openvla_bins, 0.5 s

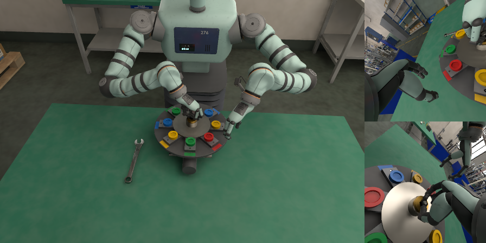R 38 -11 993, 1 71 71, 84 38 -39, 6, tips 11 26 90, 17 51 92, 6 37 54. L 174 32 888, 1 71 71, 66 -53 53, 48, tips 13 -9 105, 17 -70 105, 4 -69 105. Base. Camera 822, -1 -71 -70

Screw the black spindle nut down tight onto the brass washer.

128 128 128 128 176 176 0 129 129 128 128 128 128 128 128 128 129 128 128 128 128 128 149 128 128 128 128 128 128 128 128 128 128 128 128
